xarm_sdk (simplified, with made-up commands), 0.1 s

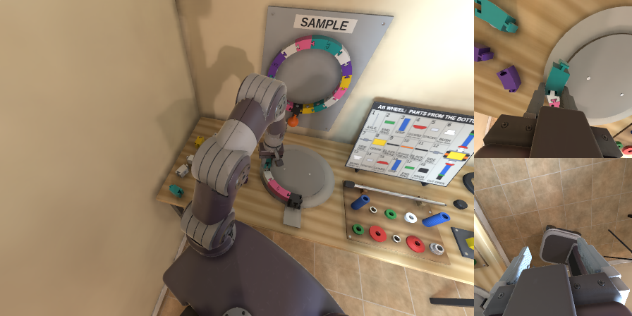R 197 -383 835, 0 0 -100, -90 -43 0, 94. L 444 242 808, 1 0 -100, 65 -76 0, 32. Base. Head 40 54. Camera -2 46 1496, 45 38 -81, 64 -77 0
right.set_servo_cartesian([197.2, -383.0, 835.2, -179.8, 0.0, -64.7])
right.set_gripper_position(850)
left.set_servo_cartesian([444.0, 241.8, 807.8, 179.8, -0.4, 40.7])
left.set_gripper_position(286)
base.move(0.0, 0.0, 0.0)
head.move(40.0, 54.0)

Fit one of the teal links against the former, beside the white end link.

right.set_servo_cartesian([197.2, -382.7, 835.3, -179.7, 0.0, -64.7])
left.set_servo_cartesian([443.2, 237.5, 803.4, 179.8, -0.4, 42.1])
left.set_gripper_position(1)
base.move(0.0, -0.2, 0.0)
head.move(39.8, 54.0)
